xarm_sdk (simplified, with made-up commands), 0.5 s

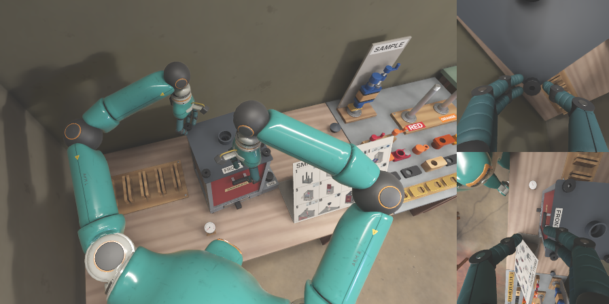R 368 0 443, 0 0 -100, 69 73 0, 34, tips 0 -26 145, 12 25 147, -12 25 146. L 516 243 351, 0 0 -100, -100 4 0, 30, tips 0 24 146, 12 -23 146, -12 -23 147. Base. Camera 36 -58 1109, 48 15 -86, 31 -95 1
right.set_servo_cartesian([367.9, -0.3, 442.5, 180.0, 0.2, 136.5])
right.set_gripper_position(228)
right.move_thumb(0.0, -25.9, 145.3)
right.move_index(11.5, 24.8, 146.5)
right.move_middle(-11.5, 25.3, 146.4)
left.set_servo_cartesian([515.6, 242.8, 350.7, -179.9, 0.1, -92.1])
left.set_gripper_position(205)
left.move_thumb(0.0, 24.4, 146.0)
left.move_index(11.5, -23.0, 146.3)
left.move_middle(-11.5, -23.1, 146.6)
base.move(0.0, 0.0, 0.0)

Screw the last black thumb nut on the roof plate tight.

right.set_servo_cartesian([367.9, -0.4, 442.6, 180.0, 0.2, 136.5])
right.set_gripper_position(230)
right.move_thumb(0.0, -26.2, 145.4)
right.move_index(11.5, 24.9, 146.4)
right.move_middle(-11.5, 25.0, 146.4)
left.set_servo_cartesian([515.3, 242.4, 351.0, -179.9, 0.1, -30.2])
left.set_gripper_position(209)
left.move_thumb(0.0, 24.7, 145.9)
left.move_index(11.5, -23.4, 146.3)
left.move_middle(-11.5, -23.2, 146.6)
base.move(0.0, -0.1, 0.0)
